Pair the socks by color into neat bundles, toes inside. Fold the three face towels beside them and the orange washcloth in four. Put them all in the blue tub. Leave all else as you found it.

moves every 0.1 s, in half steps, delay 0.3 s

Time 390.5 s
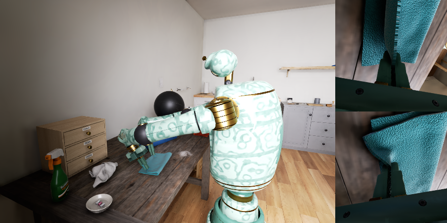C512 R480630535525593472594469483003e537568553 L473632489551585489581448474003e479562436

R500498500
hold
hold
hold
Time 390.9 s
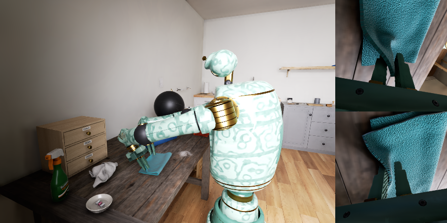C512 R480630535525593472594469483013e537568553 L473632489551585489581448474013e479562436

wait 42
R502498499500500500513 L500498500500500500513
hold
R498500501504500505500 L496498502503500505500
R493500503511500510500 L487498504505500515500
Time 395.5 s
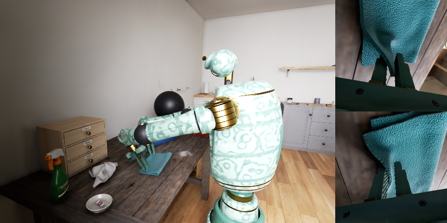C512 R480630535525593472594469483026e537568553 L473632489552585489581447474026e479562436

R487500504516500515500 L475498508504500522500
R480498505518500518500 L465498510505500524500
R478498506518498518500 L464498513505500524500
R480498505517498516500 L466496512505500524500
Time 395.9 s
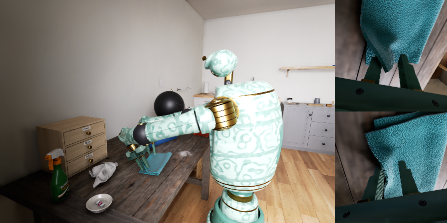C512 R478630535519596479595477481026e538569555 L470632490543590491586456473026e478561434

R484492503516498515500 L471490509504496522500
R488482503511494510500 L478482506504492518500
R493470503508488507503 L484472503503490516503
R495456503506486508500 L487460504501490515500
